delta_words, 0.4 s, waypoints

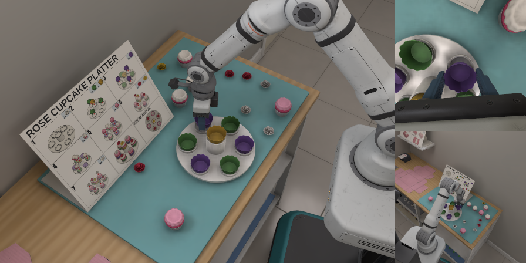R 8 1025 820, 1 100 0, 12 -1 99, 57. Camera 1096, -1 80 60, 100 1 0

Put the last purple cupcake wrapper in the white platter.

R left 2 down 20 tipaway 0 close 5
